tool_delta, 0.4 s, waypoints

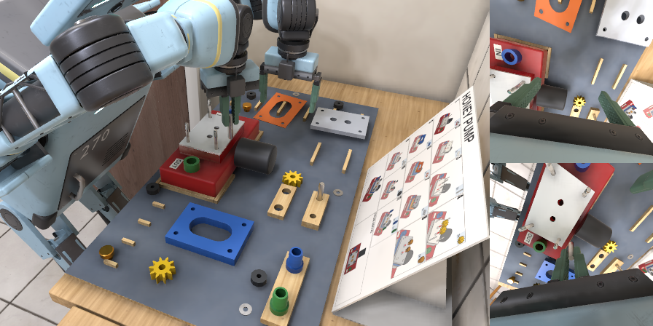R -26 461 735, 0 100 0, 93 0 37, 11. L 107 471 831, 0 100 0, 93 0 -37, 110. Base. Camera 626, 1 62 78, 100 -1 0

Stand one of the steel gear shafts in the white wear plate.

R558471516499500526498 L500500500499500500500 B500500500
